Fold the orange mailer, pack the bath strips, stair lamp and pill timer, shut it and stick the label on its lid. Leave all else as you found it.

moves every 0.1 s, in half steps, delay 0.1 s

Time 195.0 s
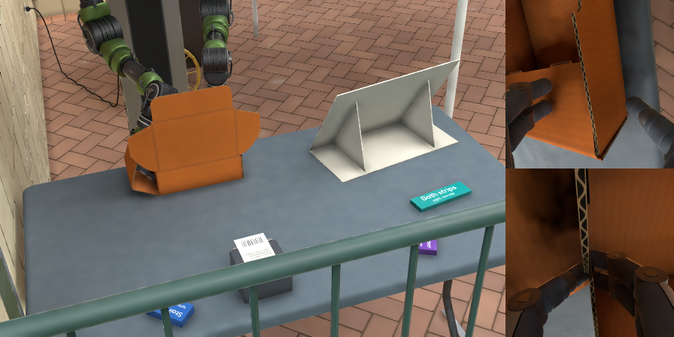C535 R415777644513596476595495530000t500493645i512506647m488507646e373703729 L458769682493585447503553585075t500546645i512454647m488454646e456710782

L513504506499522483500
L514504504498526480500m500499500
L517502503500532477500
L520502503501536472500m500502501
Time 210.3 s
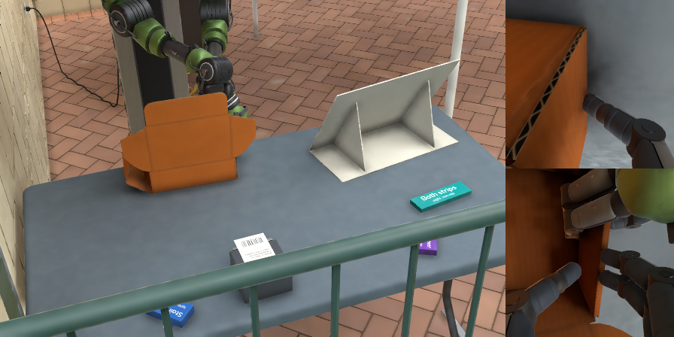C535 R465763662530595513587467537017t500483645i512518648m488515647e400685716 L470781672492589456597516515003t500500643i512480645m488480646e456710778

R492482502i500483493
Rm500501500
Ri500504500m500501499
Ri500512504
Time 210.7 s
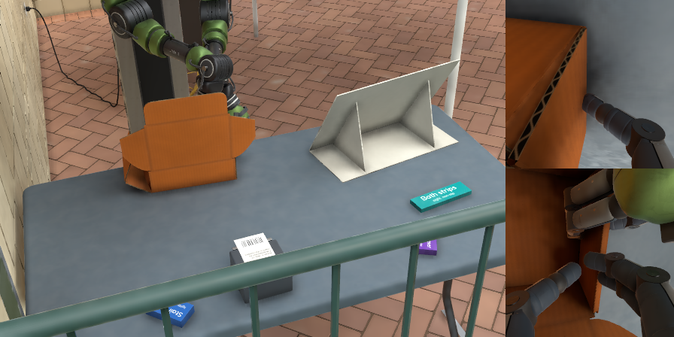C535 R464761662528595512588469537009t500483645i512502642m488515647e399686717 L470781672492589456597517515003t500500643i512479645m488480646e456710779

Ri500513504
hold
hold
R503498499499508502500t500504500i500496500m500495500
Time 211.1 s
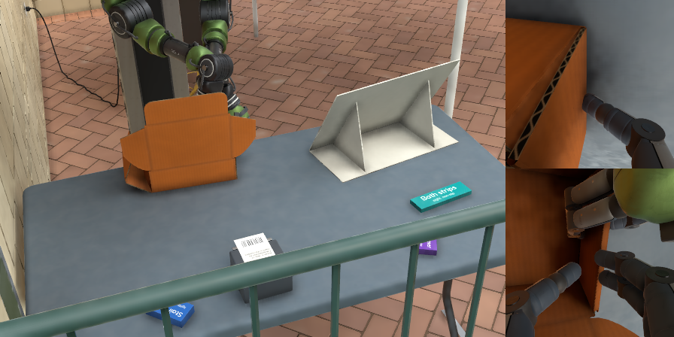C535 R464760662528595512588469537015t500483645i512514646m488516646e399685717 L470781672491589456597517515003t500500643i512479645m488480646e456710779

R507498500499514502500i500496500
R510496499499520502500t500504500i500496500m500495500
R508496498499520502500t500505500i500496500m500495500
R506496499499516502500i500496500m500495500
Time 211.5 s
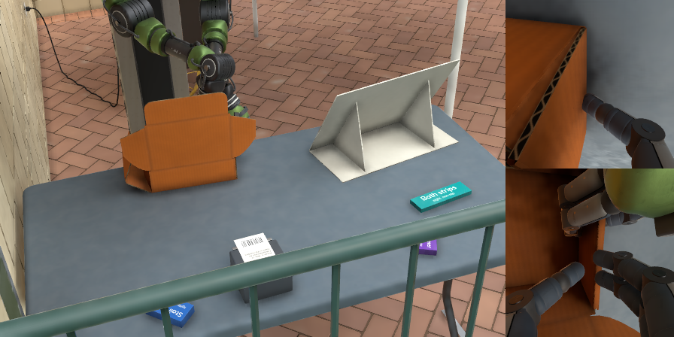C535 R465760662528595510590470531008t500486645i512511646m488511647e401684717 L470781672492589456597517515003t500500643i512479645m488480646e456710779

Rt500505500i500496500m500495500
Rt500505500i500496500m500496500
R497500501t500501500i500500501m500499500
Rt500507497i500494498m500494498
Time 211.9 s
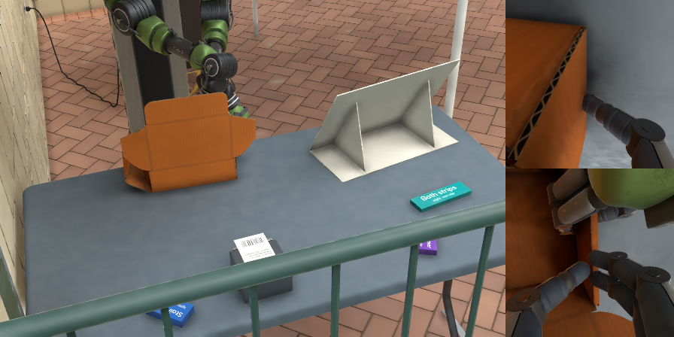C535 R466760662528596508592471525000t500492645i512507646m488506647e402683716 L470781672491589456597517515003t500500643i512479645m488480646e456710779

Rt500517490i500486493m500485493
Rt500525484i500479488m500478488
Rt500519489i500485492m500484491
R503500499t500511495i500491496m500490495 Lt500478485m500527487
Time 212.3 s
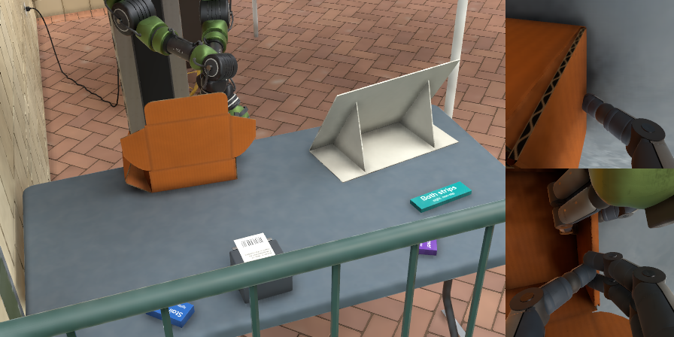C535 R466760662528596508592471525000t500498642i512502645m488501645e402683716 L470781672491589456597517515003t500500643i512479645m488480646e456710779

R508500498t500503498i500496498m500496498
R509498496t500498501i500501501m500501501
R507498497t500496501i500502501m500502501
R503500499
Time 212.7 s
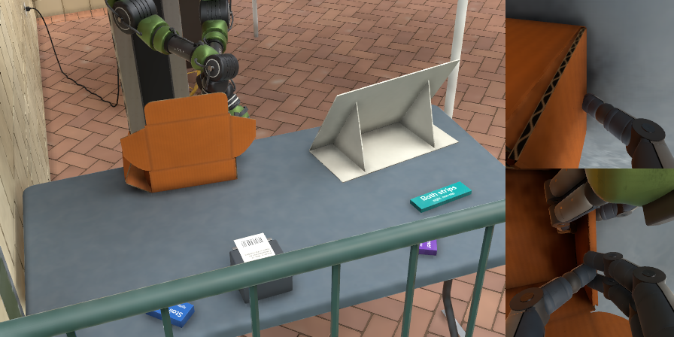C535 R467760661528596508592471525000t500497643i512503645m488502646e403681715 L470781672491589456597517515003t500500643i512479645m488480645e456710779

R500504500i500501500m500501500
R499508502
R497510501
R494514501
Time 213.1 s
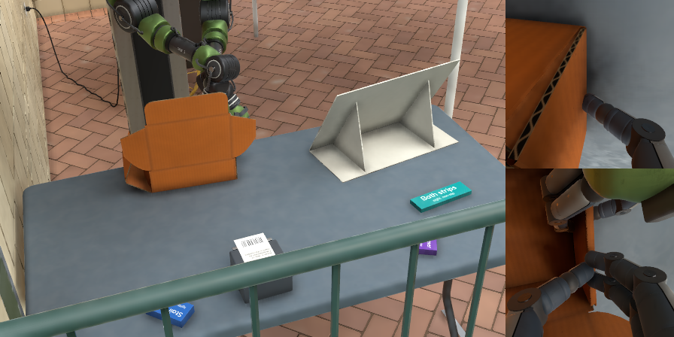C535 R468761661528596508592471525000t500495643i512504646m488503646e404680714 L470781672491589456597517515003t500500643i512479645m488480645e456710779

R493518503
R492522502
R492526502m500501501
R492528502
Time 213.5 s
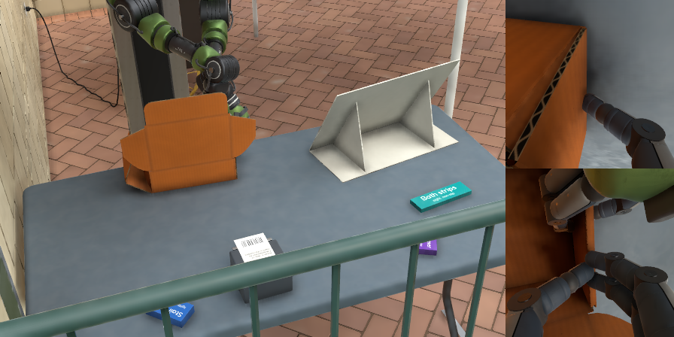C535 R468761661529595507592470525000t500495643i512504645m488503645e404679714 L470781672492589456597517515003t500500643i512479645m488480646e456710778

R492528502i500499501
hold
hold
Ri500499501
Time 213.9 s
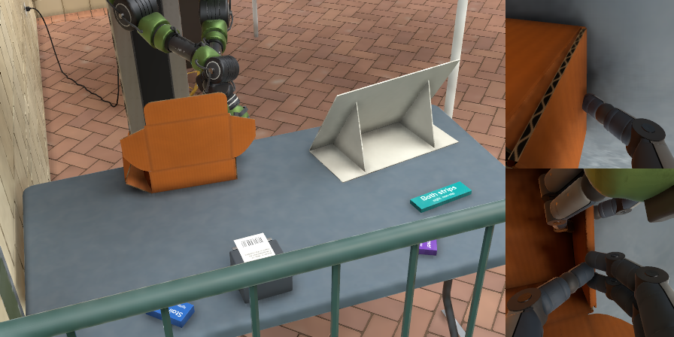C535 R468762661529595508592470525000t500495643i512504645m488503644e405678713 L470781672492589456597516515003t500500643i512479645m488480646e456710778

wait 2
Rt500498501 Lt500483490i500507499m500523490
Lt500487493i500504500m500520492
Lt500490495i500501501m500517493
Lt500491496i500500501m500516494
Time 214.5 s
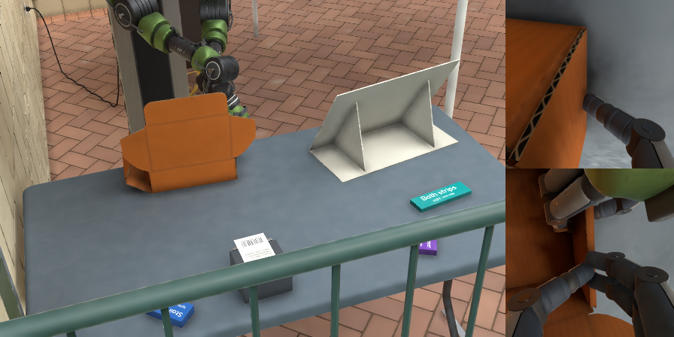C535 R468762661529595508592470525000t500495643i512504645m488503644e405678713 L470781672492589456597516515004t500500643i512479645m488480646e456710778

Lt500492496i500499501m500514494
Lt500493497i500498501m500513495
Lt500494497
Li500498501
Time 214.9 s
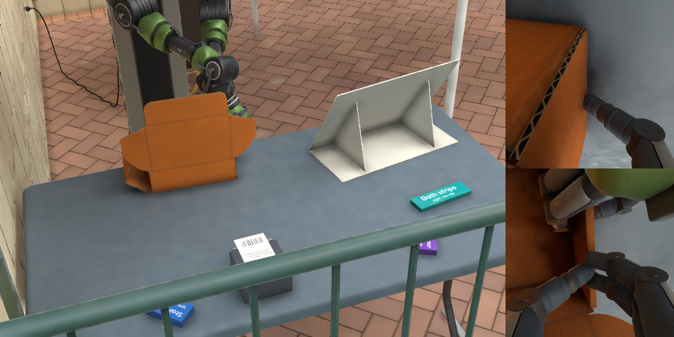C535 R468762661529595508592470525000t500495643i512504645m488503644e405678713 L470781672492589456597516515005t500501644i512478645m488479646e456710778

Li500498501m500512495
R491528504 Lt500495497i500497501
R489528503
R487530502 Lt500495498m500512496
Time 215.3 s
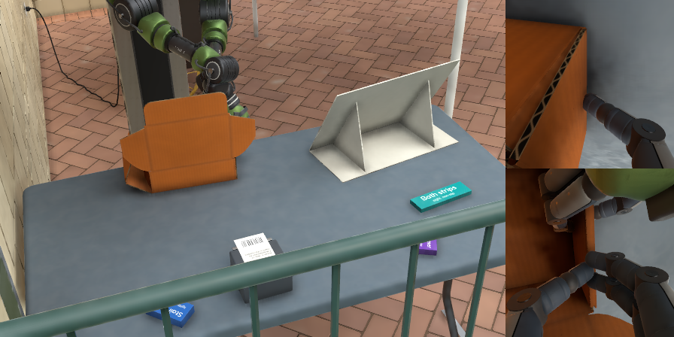C535 R468762661529595508592470525000t500495643i512504645m488503644e405678713 L470781672492589456597516515006t500501644i512478645m488479646e456710778

R486530503
R486530503m500501502
hold
hold
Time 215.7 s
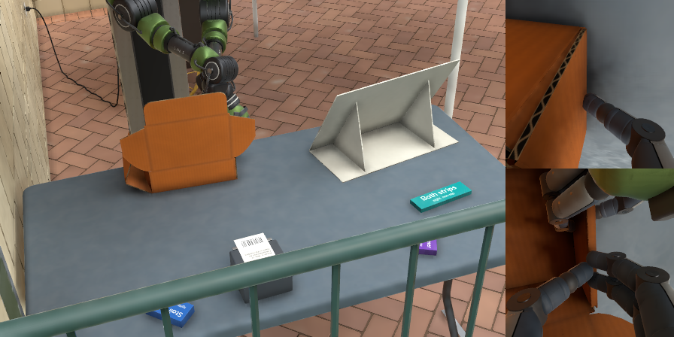C535 R468762660530595508592469525000t500494644i512506645m488504645e404679713 L470781672492589456597517515006t500501644i512477646m488479646e456710778

hold
Rt500508496i500491498m500493499 Lt500488494i500504500m500517493
Rt500509495i500491497m500493498 Lt500479487i500513497m500525489
Rt500506497i500492498m500494499 L501508503t500478485i500515496m500527488
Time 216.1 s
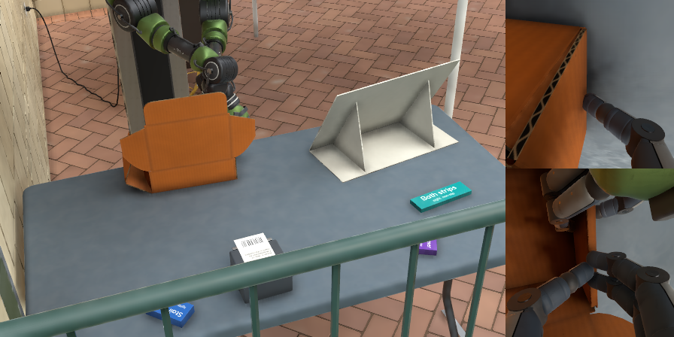C535 R468762660530595508592469525000t500496643i512505645m488504644e404679714 L470781672492589456597516515005t500500644i512477646m488479646e456710778

Rt500498501i500498500m500499501 L501512503t500477484i500516495m500528487
Rt500497502i500498501m500500502 L500518500t500477485i500515496
Ri500498501 L500520500m500528487
R489530503 L500522500
Lt500475482i500519493m500525490
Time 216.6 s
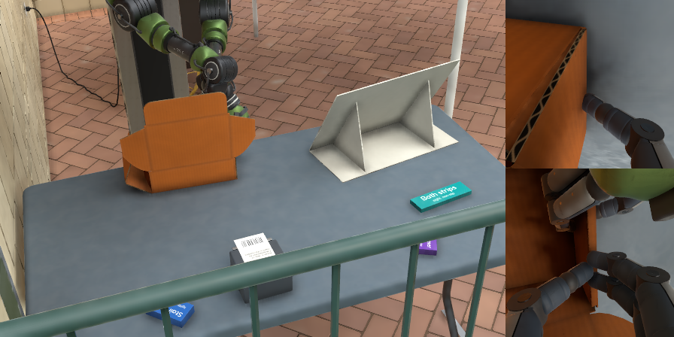C535 R467762660530595507592469525000t500494644i512506645m488505645e404679713 L470781672492589455597517515004t500500643i512478645m488480646e456710778

Rt500510494i500489496m500491497
Rt500516491i500485494m500487495
Rt500512494i500487495m500488496
Rt500503499i500492498m500494499
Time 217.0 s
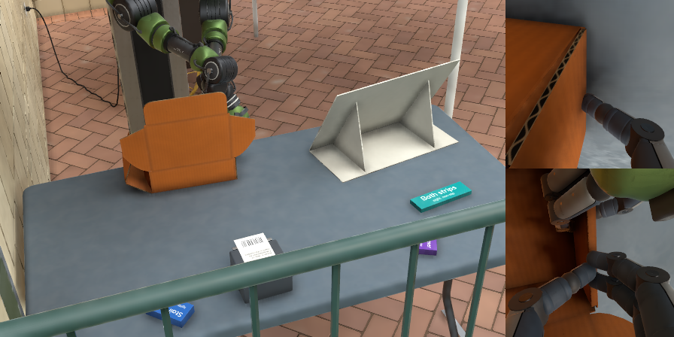C535 R468762660530595508592469525000t500498641i512505645m488504644e404679713 L470781672492589455597517516003t500499643i512478644m488479646e456710778

Rt500496502i500498500m500499501
Rt500495502i500498501m500500502
L499514502t500487493i500510498m500513496
Rt500498501 L499502502t500499500i500501500m500501500
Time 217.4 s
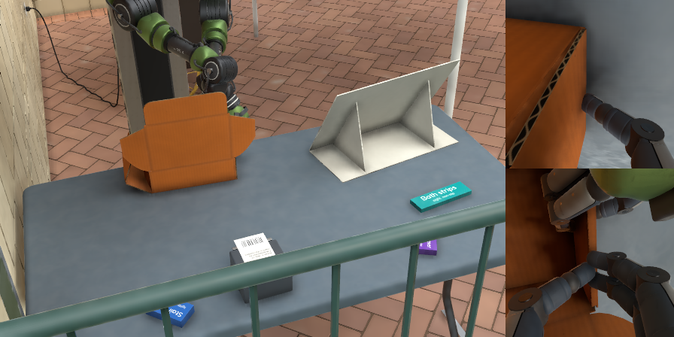C535 R467762660530595507592469525000t500496643i512506645m488504645e404679713 L470781672492589455597517516003t500499643i512478644m488479646e456710778

Rm500499501 L498496503t500501500i500499500m500499500
Rt500510495i500489496m500491497 Lt500502500i500497500m500498500
Rt500520487i500481491m500483492 Lt500503500i500496500m500497500
Rt500519489i500482492 Lt500510500i500494501m500496500
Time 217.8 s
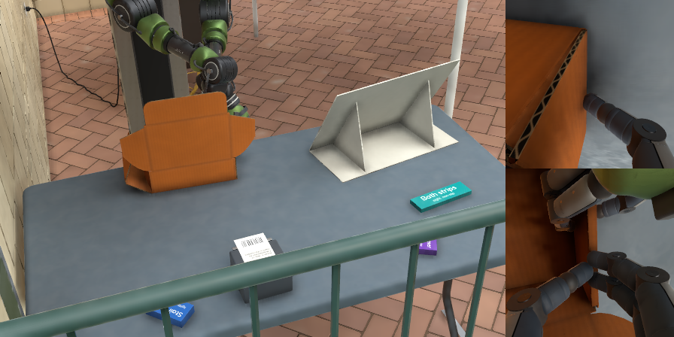C535 R467762660530595508592469525000t500496643i512506645m488504645e404680714 L470781673492589456597517515008t500502644i512477645m488477647e456710778

Rt500510495i500487495m500489496 Lt500518501i500494501
Rt500502499i500493498m500494499 L499500497i500495501m500500499
Rt500496502i500498501m500499502 Lm500503500
Rt500494502i500499501m500501502 Lt500504501i500501501m500505500
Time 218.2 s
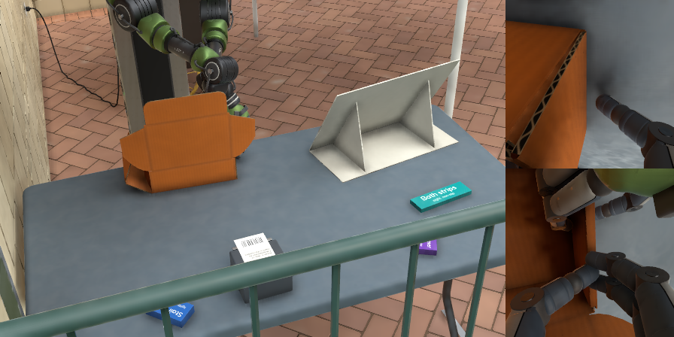C535 R468762660530595508592469525000t500500641i512505644m488503644e404679713 L470780673491589456597517515028t500517645i512470646m488474646e456710779

Rt500495502i500499501 Li500503501m500505501
Li500506501m500504500
Li500506500
Li500507500
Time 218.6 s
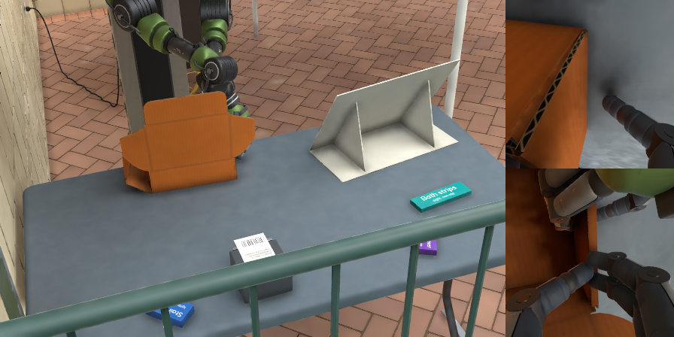C535 R467762660530595508592469525000t500494643i512506645m488504645e404679714 L470780673491589455597517515029t500521645i512472647m488478647e456710779

Rt500510495i500490497m500492498 L499504497i500506500m500503499
Rt500520488i500482492m500484493 L500504496i500504500
Rt500524483i500477488m500479489 Lm500503499
Rt500515490i500482492m500484493 Lm500503500
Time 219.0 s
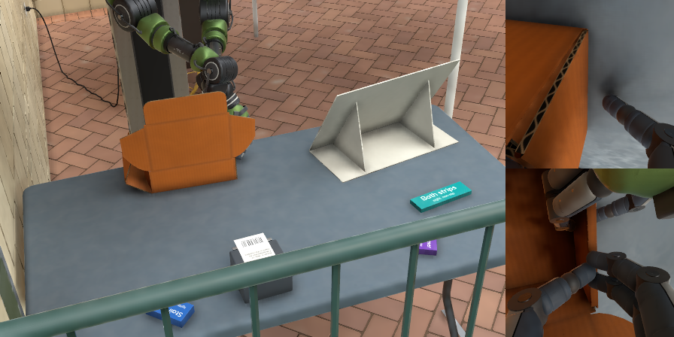C535 R468762660530595508592469525000t500499641i512505645m488504644e404679714 L470780673491589455597517515026t500521646i512479647m488479647e456710779

Rt500506497i500488496m500489497
Rt500499500i500493498m500495499 Li500502499m500504499
R486528503t500494503i500498501m500499502 Li500503499
R489524503t500491504i500500502m500502503 Lm500504499
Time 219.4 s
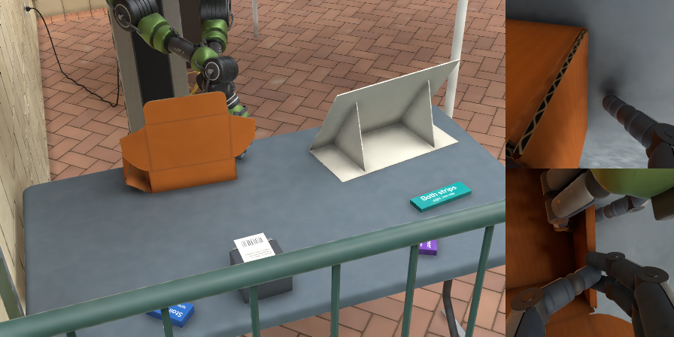C535 R468762660530595508592469525000t500501639i512504644m488503644e404679713 L470780672491589455597517515026t500521646i512479647m488479647e456710778

R493504503t500485505i500508503m500510504 Lm500504499
R497480501t500472505i500522503m500524504 Lm500504499
R498464496t500467502i500526501m500531502 Lm500504499
R489450491t500476501i500524500m500527500
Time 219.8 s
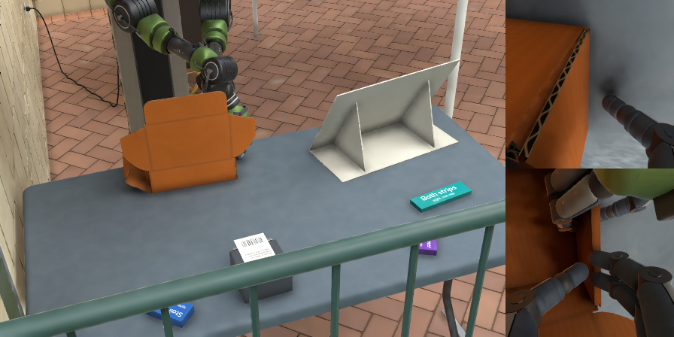C535 R467762660529596508592470525010t500485644i512512647m488511647e404680714 L470780672491589456597517515023t500521645i512480646m488481646e456710778

R455448489497498493500m500515499
R422452485494498487500t500496500 Li500500501
R396454485493498481500 Li500499501m500501500
R382454486490498478500m500500499 Lt500501500
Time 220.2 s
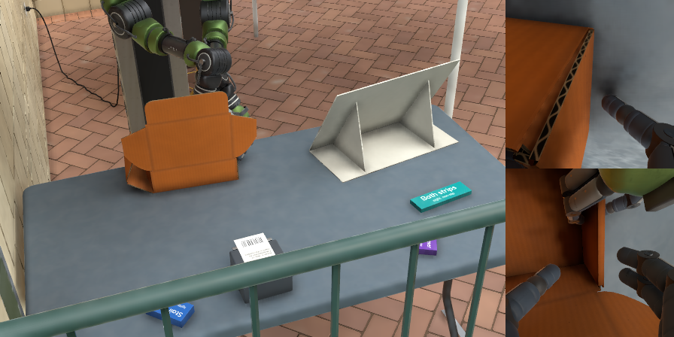C535 R462754658531595507591468526057t500462645i512535647m488537647e397687717 L470780672491589456597517515021t500521645i512482646m488482646e456710779

R374458488491498476500 Li500498501m500499500
R371460491492498474500t500501500
R370464493494498475500m500499500 Li500497501
R370468497495498474500 Lm500499500
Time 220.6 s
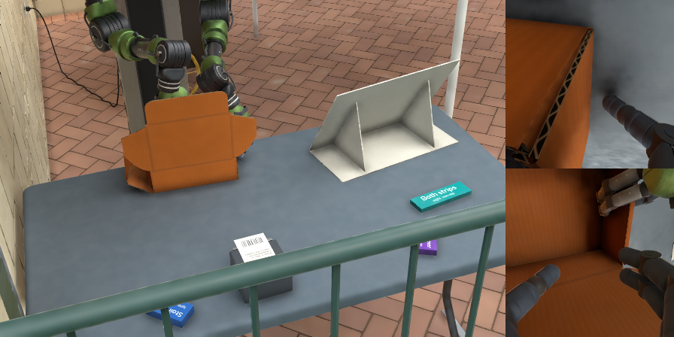C535 R442746655544590503586458529058t500462645i512536647m488537647e378700725 L470780672491589456597517515023t500521645i512482646m488481646e456710779

R369474499496500472500 Li500497501
R370478502497500470500
R369486503497498467500
R368496505499498464500
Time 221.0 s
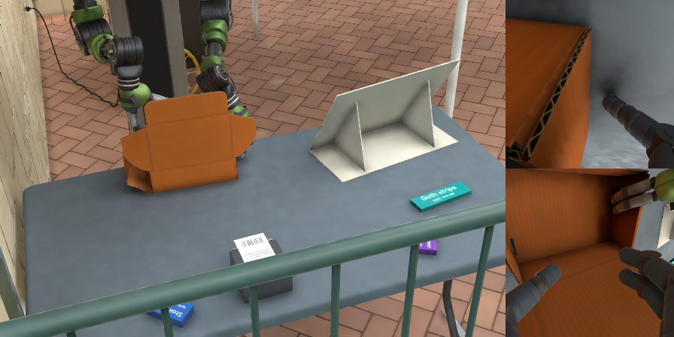C535 R421741654558582501578445530057t500462645i512536647m488536647e363706734 L470780672491589456597517515024t500521645i512480646m488480646e456710779

R370514504500496458500 Li500498501
R374532502502496454500
R387558500502494452500
R401580500502492452500 Li500498501
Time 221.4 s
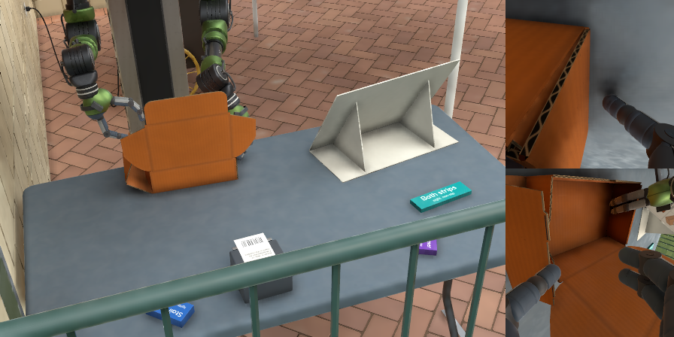C535 R399742655575566503562428531057t500462645i512536647m488536647e353709742 L470780672491589456597517515025t500521645i512480647m488480646e456710779

R417600501502490454500
R431608502503490457500 Lm500501500
R452584501502494471500
R475548503501498484500
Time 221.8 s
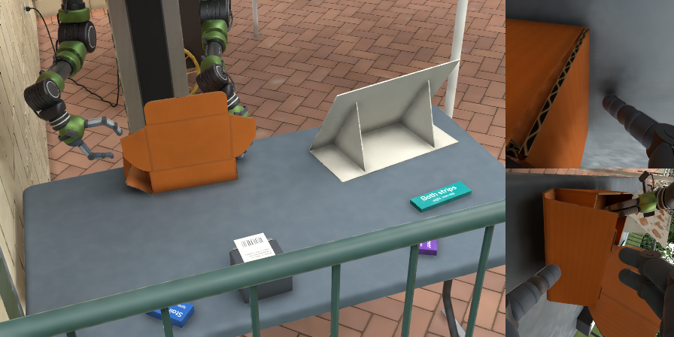C535 R384757655590543509538413532057t500462645i512536647m488536647e349709741 L470780672491589456597517515025t500521645i512480647m488479647e456710779

hold
hold
hold
hold
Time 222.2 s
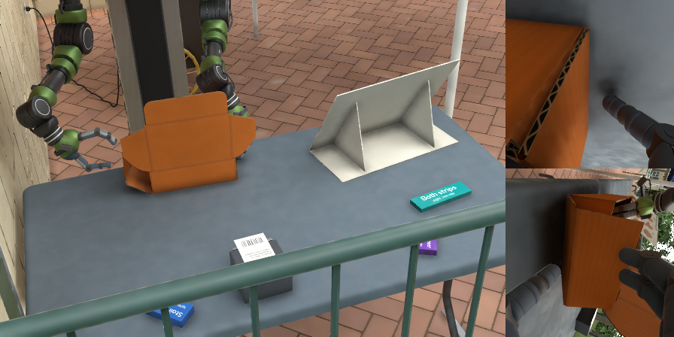C535 R381763655593536510531411533057t500462645i512536647m488536647e347708739 L470780672491589456597517515025t500521645i512480647m488479647e456710779

Lm500502500
hold
R503500499 Li500499501
hold
hold
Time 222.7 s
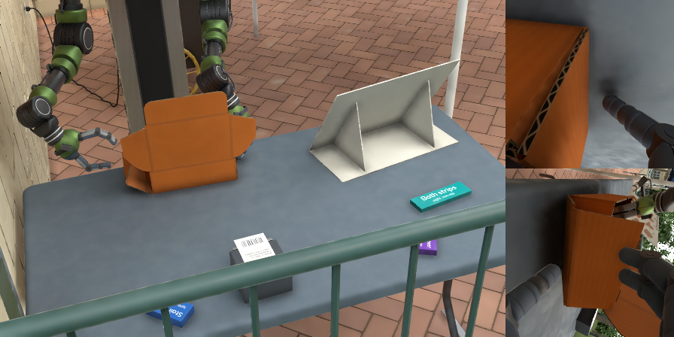C535 R381763655593536510531411532057t500462645i512536647m488536647e347708739 L470780672491589456597517515025t500521645i512480647m488480647e456710779

hold
Lt500498500i500500501
Lt500495500i500501500
hold
Lt500495500
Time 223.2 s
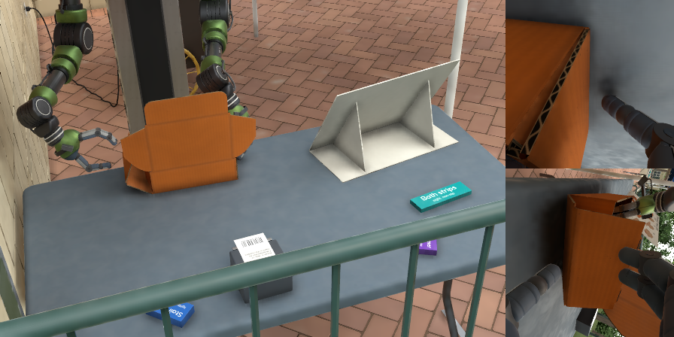C535 R381763655593536510531411532057t500462645i512536647m488536647e347708738 L470780672491589456597517515022t500519645i512480647m488480647e456710779

Lt500495500
Lt500495500
Lt500495500
Lt500495500
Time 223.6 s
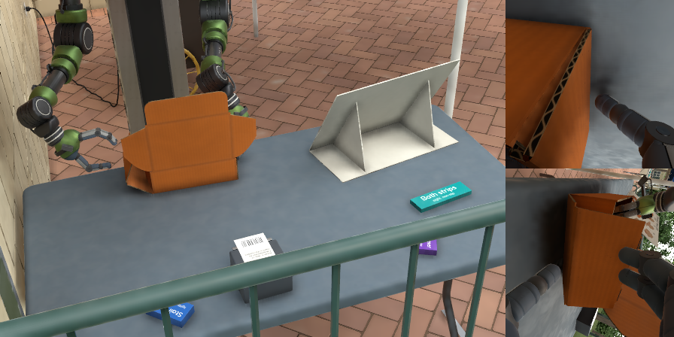C535 R381763655593536510531411532057t500462645i512536647m488536647e347708738 L470780672491589456597517515015t500513645i512481647m488481647e456710779

Lt500495500
Lt500495500
Lt500496498i500504499m500505499
Lt500488493i500512496m500513496
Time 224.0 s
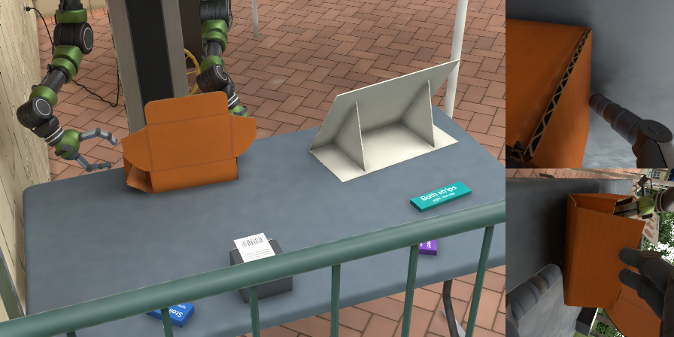C535 R381763655593536510531411532057t500462645i512536647m488536647e347708738 L470780672491589456597517515009t500507645i512481647m488481647e456710779

Lt500479486i500520492m500521492
Lt500475483i500523490m500522490
R503498502 Lm500522490
R520506503 Li500522491m500522490
